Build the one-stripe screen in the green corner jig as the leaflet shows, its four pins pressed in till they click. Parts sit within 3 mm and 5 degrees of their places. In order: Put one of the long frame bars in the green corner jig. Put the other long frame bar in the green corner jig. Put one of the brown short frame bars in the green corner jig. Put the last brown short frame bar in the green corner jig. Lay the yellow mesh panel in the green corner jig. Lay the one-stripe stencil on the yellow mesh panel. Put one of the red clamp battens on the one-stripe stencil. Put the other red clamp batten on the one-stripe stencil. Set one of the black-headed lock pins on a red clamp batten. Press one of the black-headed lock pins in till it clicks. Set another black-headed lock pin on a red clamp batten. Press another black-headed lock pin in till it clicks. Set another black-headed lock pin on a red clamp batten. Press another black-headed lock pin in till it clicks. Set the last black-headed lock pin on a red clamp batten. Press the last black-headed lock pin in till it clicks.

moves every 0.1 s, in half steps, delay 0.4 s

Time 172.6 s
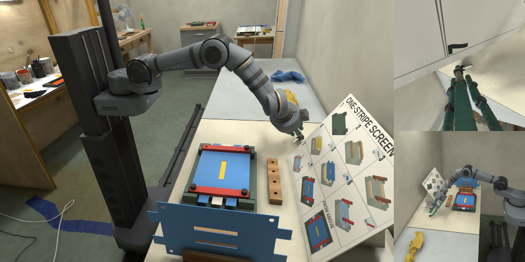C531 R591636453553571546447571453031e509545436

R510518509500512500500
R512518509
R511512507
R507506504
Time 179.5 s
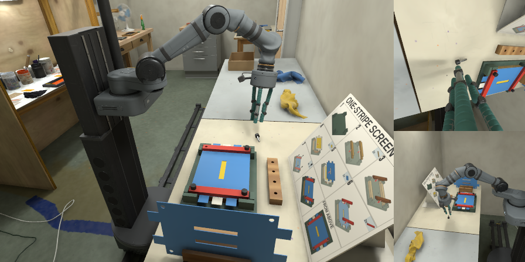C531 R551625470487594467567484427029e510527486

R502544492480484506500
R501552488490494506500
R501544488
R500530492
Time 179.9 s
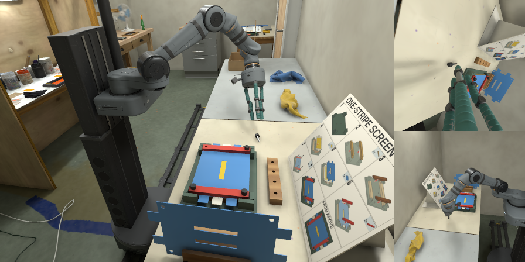C531 R552625471504576435586464464029e509532501

R498514498
R500504500500500500500
hold
R500500500
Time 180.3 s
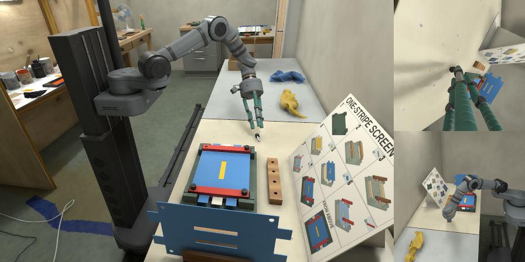C531 R552635469505571430589464470029e513539503

hold
R499506496500502500500
R500512492502504500500
R499518487502506502500
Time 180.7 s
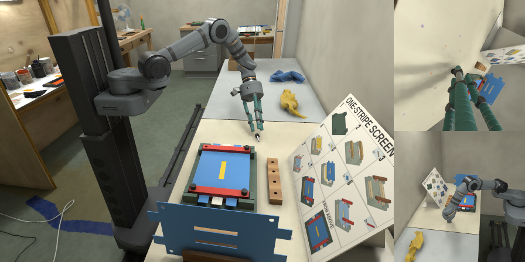C531 R552636469505571429589464470029e513540503

R498520483502506502500
R499518487
R500512492500502500500
R499506496
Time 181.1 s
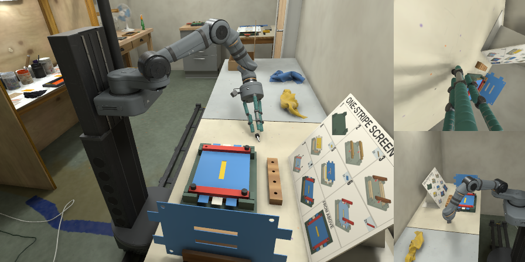C531 R552637468503571430588465468029e514542502

R500504498500500500481
R500502498
hold
R500502498
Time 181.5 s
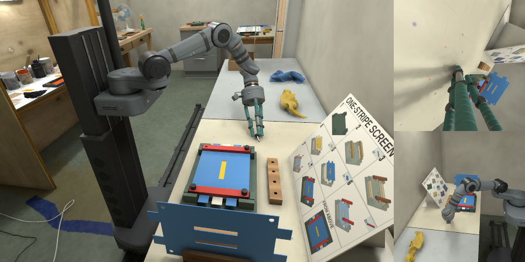C531 R552641465500571430588466466029e515544501

hold
hold
hold
hold
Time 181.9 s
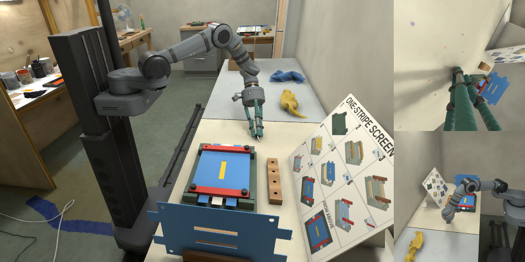C531 R552641465501571430588466466021e515544501

hold
R500488500
R500474500
R498452498504502499500
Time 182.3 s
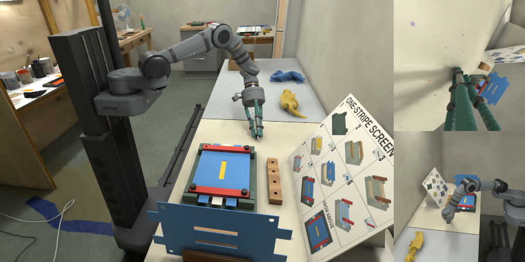C531 R552641465501571430588466466020e516544501

R493438494509504498500
R474442486521508505500e471434448
R453458479536514512500
R433476468555520519500
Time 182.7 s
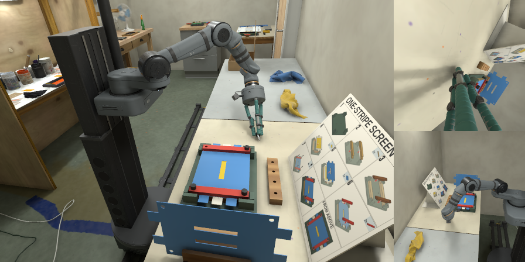C531 R552636465501572431587466465020e514539500

R422488464568522517500
R420490465572524510500
R419490467571524504500
R419488467569526495500
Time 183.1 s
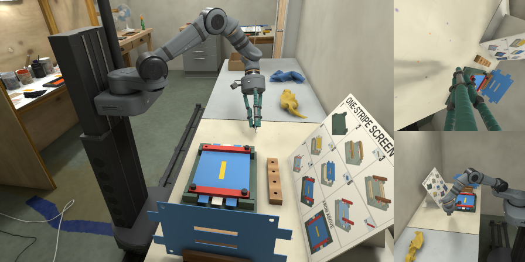C531 R543626461490587452585483451020e507524484

R423488468566530488500
R424486464560536481500
R426484463553538475500
R427484461544542471500
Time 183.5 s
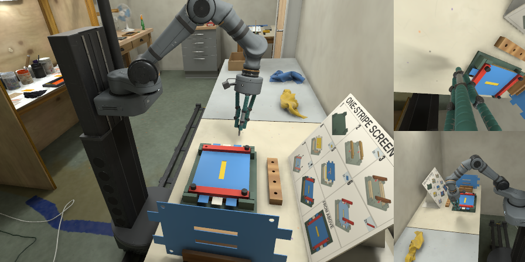C531 R528624454483598497577511437020e492513455

R429484461533544471500
R433486460523544470500
R437490461512540474500
R446502467506532483500e418498473
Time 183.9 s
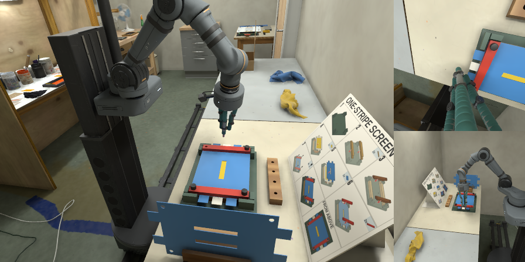C531 R510620445508591541560529425020e469508431

R462514477502520492500e451506483
R480518487502510498500
R495516495502504502500
R500510498
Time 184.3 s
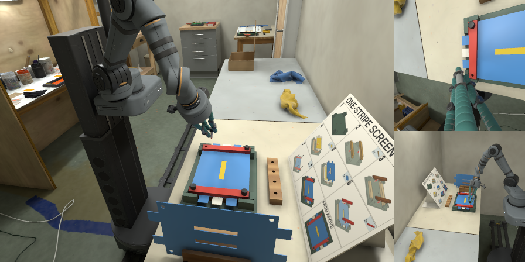C531 R498618437535582545543528414020e447506422

R500504500
hold
hold
hold
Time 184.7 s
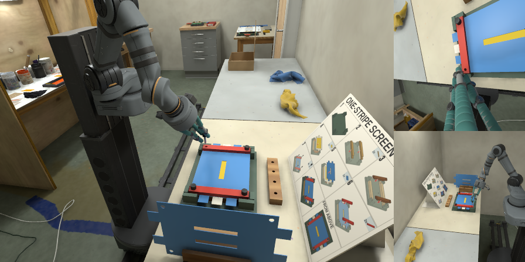C531 R494621435539581543537529412020e445508420

R502504498
R507508497500498500500
R505510497
R502510498
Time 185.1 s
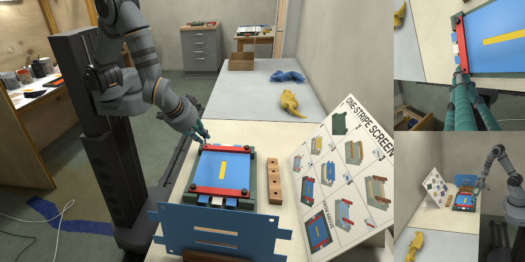C531 R494622435539581543537529412020e445508420

R500508500
R500510500
R500510500
R500510500
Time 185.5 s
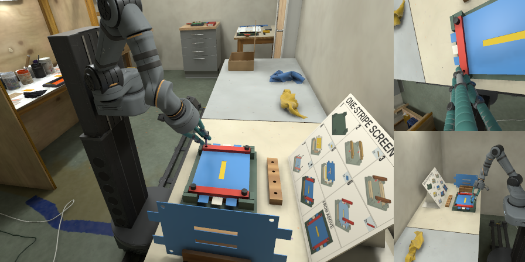C531 R495624435539581543538529412020e447510418

R500510500
R500510500
R500510500498500502500
R500510500495500503500
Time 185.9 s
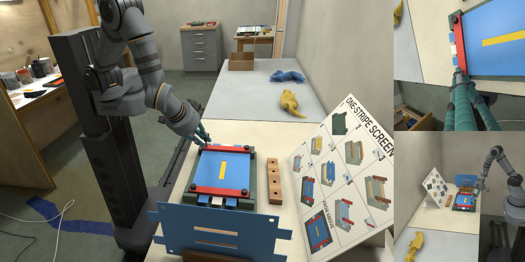C531 R494626435539581543538529412020e448511418

R500512500493500505500
R500512500492500508500
R500512498491500510500
R498512498490500508500
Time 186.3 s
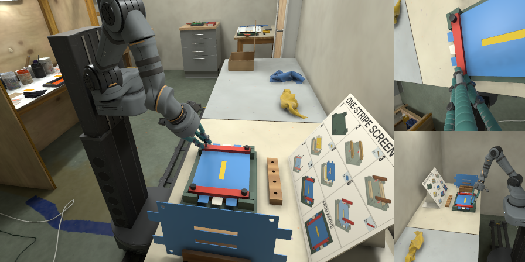C531 R495628435538582542537528412020e449512417

R498512498
R500500498500500500500
R499500496
R500500498
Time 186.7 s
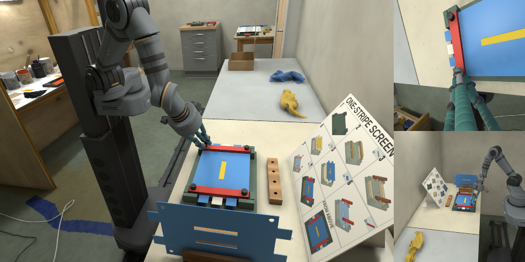C531 R495629435534586537536525410020e452511420

R498500500500500500500
hold
hold
R500500498500500500510
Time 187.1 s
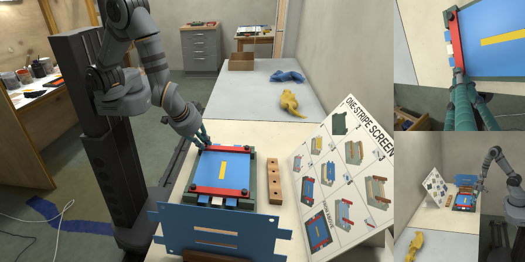C531 R495629435534586539536526410020e451511420

R498500498
hold
hold
hold
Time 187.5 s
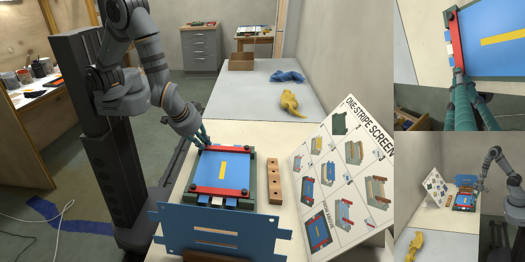C531 R495629435535585539536526410021e451511420

R503496503
R505488507
R510478510
R513470513
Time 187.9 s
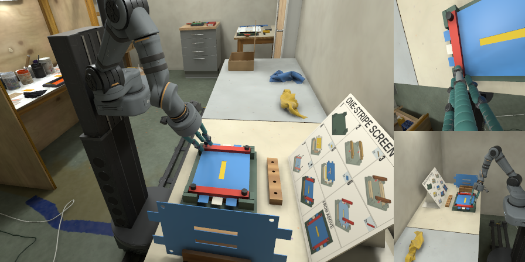C531 R494629434535586539536526410030e451511419

R511474513
R508482508
R505490505
R503496505
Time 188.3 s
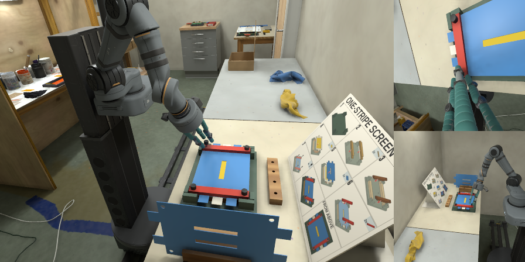C531 R496625436535586538536526410031e450508423

hold
R500500500500500500482
hold
hold
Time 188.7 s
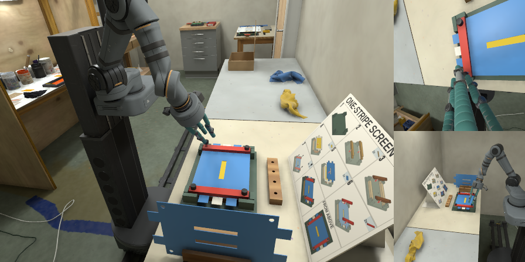C531 R498622438535586538536526410031e450506425

hold
hold
hold
R500500500500500500487
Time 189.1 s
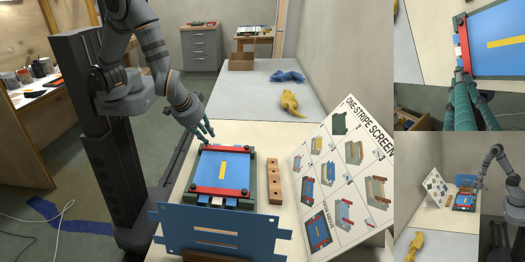C531 R498622438535586538536526410016e450506425

R500506500
R500512500
R500516500
R500518500
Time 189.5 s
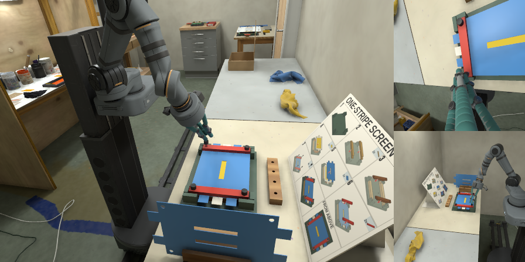C531 R498622438535586538536526410009e450506425

R502522500
R502526500
R502526500
R502524500
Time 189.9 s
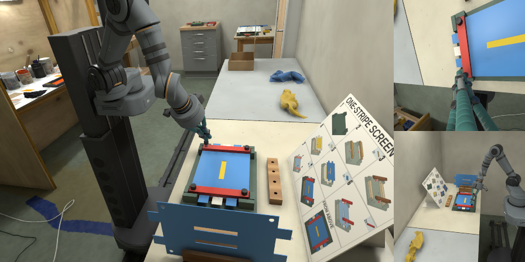C531 R497624438535586538536526410002e451508423

R502522502
hold
hold
R502510500
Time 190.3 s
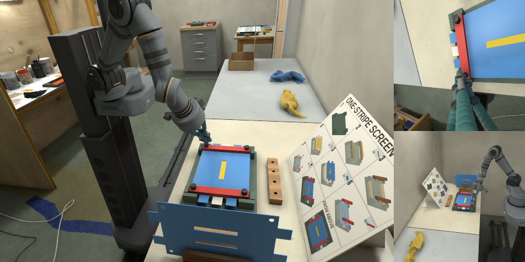C531 R497627437535585538536526410002e453510422

R502494500500498500531
R497462495
R490428490500500500540
R480412481500500500540
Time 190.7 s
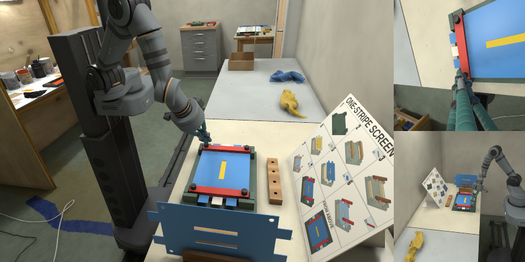C531 R497627437535586538536525410002e452510422

R473408473502500502540
R469408466502500502540
R465410465500500500540
R464418469500500500534
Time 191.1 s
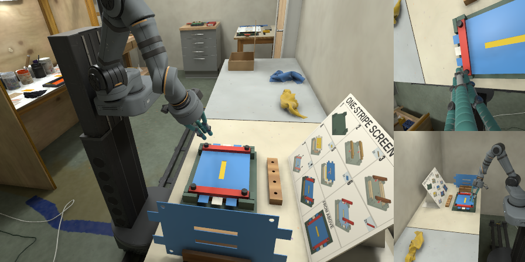C531 R496614435535585538536525410025e444502427

R469430473
R480452479
R489472487
R495486495
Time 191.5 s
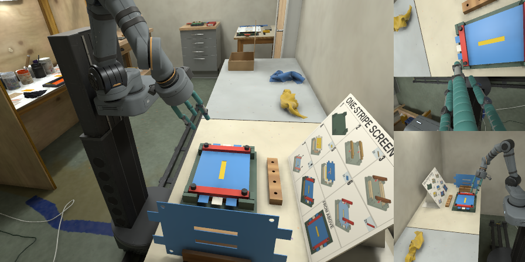C531 R489595428536585538536525410061e430495434

hold
hold
hold
hold
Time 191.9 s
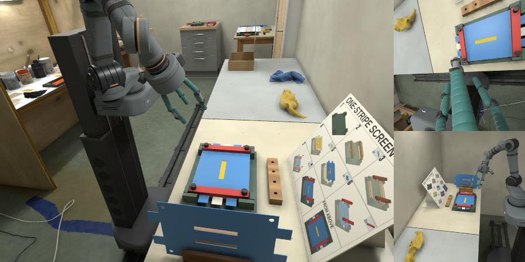C531 R486587425535585538536525410077e426494435

hold
hold
hold
hold
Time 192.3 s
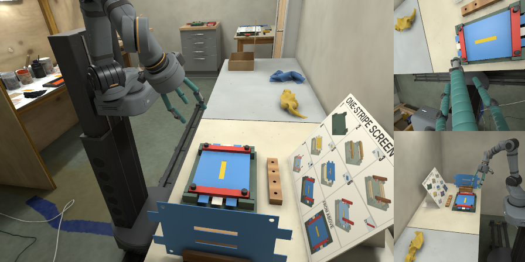C531 R486587425535585539536526410077e426494435

hold
hold
hold
hold
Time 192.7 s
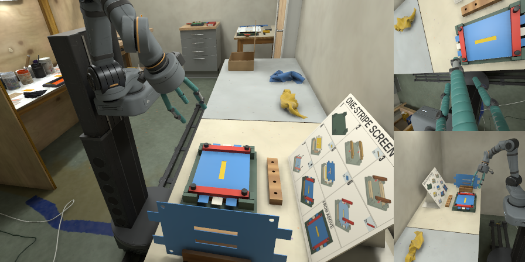C531 R486587425535585539536526410077e426494435

done
